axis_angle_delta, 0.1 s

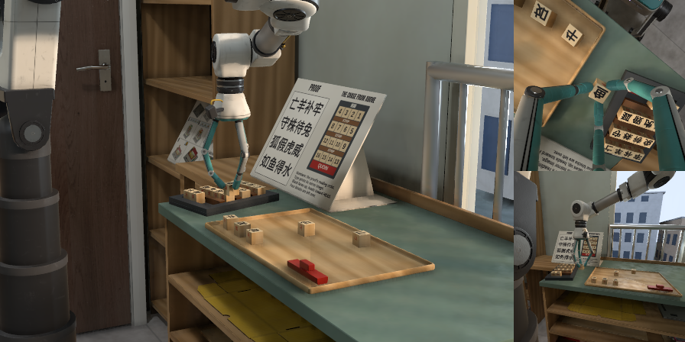R 454 -16 861, 0 -1 -100, 1 100 -1, 25, tips 0 -17 199, 17 8 200, -18 9 200. Base. Camera -399 -1489 1267, 52 83 -22, 85 -53 0

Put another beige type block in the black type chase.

position: -1.0 6.9 -0.2; rotation: 0.03 -0.10 0.99 6.0; gripper: 1.0; thumb: 0.0 0.3 -0.1; index: -0.7 -0.2 -0.2; middle: 0.7 -0.2 -0.2
base: 0.0 0.0 0.0
